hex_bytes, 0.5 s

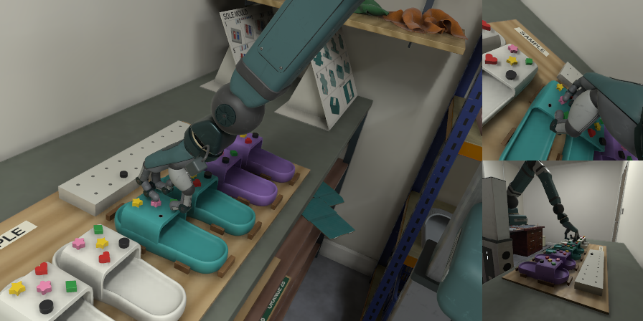R -61 438 566, 6 100 -5, -86 8 50, 13, tips 17 26 106, 18 66 106, 7 43 74. Base. Camera 518, 8 50 86, 99 -16 0

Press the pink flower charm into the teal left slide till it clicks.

7FD8047B57E68017FBDAC8008008008008008008008008007FE8007FD
